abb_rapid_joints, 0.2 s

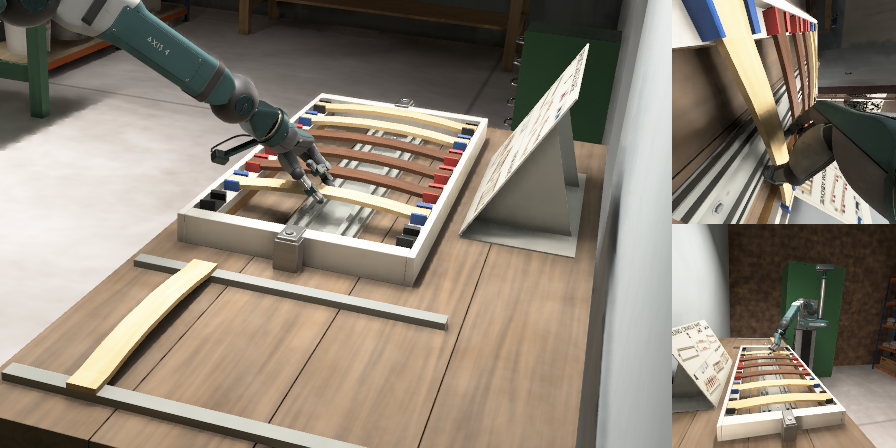R joints 41 74 52 2 -55, 659 -546 56, -1 -64 -77, 100 -1 0, 31, tips 15 15 124, 15 78 125, 7 44 70. Torso joints 661. Base. Camera -779 -942 649, 89 23 -40, 28 -96 7
MoveAbsJ [41.0,73.7,52.2,2.1,-54.5], vmax, fine, tool0;
g_MoveTo 31.4;
Set_thumb [14.6,14.9,124.0];
Set_index [15.0,78.5,125.2];
Set_middle [6.7,44.1,69.6];
Set_torso [660.9];
Set_base [0.0,0.0,0.0];

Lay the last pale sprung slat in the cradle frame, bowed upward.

g_MoveTo 30.7;
Set_thumb [14.9,15.1,124.0];
Set_index [15.0,79.2,125.2];
Set_middle [6.7,43.4,73.2];
Set_base [-0.1,0.0,0.0];
